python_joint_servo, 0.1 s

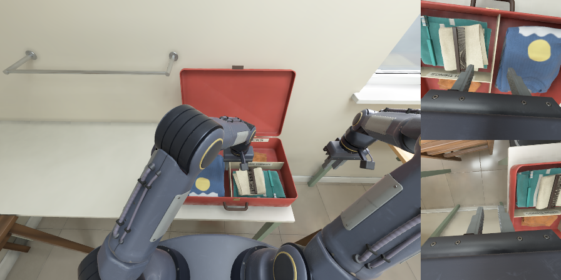R joints 10 19 -26 97 -10 55 -28, 397 -453 251, 0 0 -100, 1 100 0, 26. L joints -53 61 -23 83 7 51 34, 439 -108 175, 0 0 -100, 1 100 0, 62. Torso joints 591. Base. Head 0 50. Camera 50 -3 821, 64 0 -77, 0 -100 0
right.servo_j([0.175, 0.338, -0.447, 1.685, -0.181, 0.958, -0.490])
right.gripper.move(0.026)
left.servo_j([-0.928, 1.073, -0.405, 1.450, 0.113, 0.883, 0.593])
left.gripper.move(0.062)
torso.move(0.591)
base.move(0.000, 0.000, 0.000)
head.move(0.000, 0.874)

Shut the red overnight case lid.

left.servo_j([-0.890, 0.975, -0.424, 1.570, 0.085, 0.846, 0.532])
left.gripper.move(0.067)
head.move(-0.003, 0.872)
